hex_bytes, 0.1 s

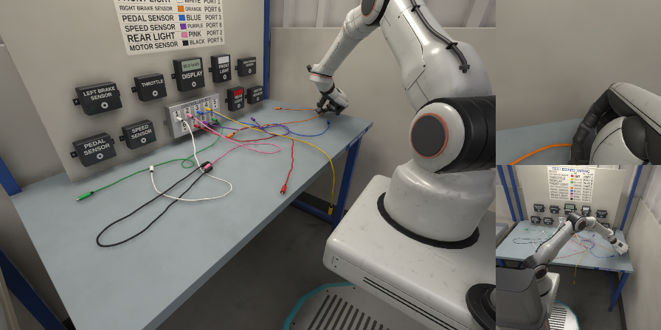R 376 410 1176, -14 88 45, 95 0 30, 0, tips 24 55 156, 27 72 157, 9 64 89, -14 62 79, -31 59 72. Base. Camera 422, -1 52 86, 100 2 0

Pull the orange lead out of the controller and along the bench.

7F681A7F3800800800FFF800800800800800800800800800800800800800800800800800800
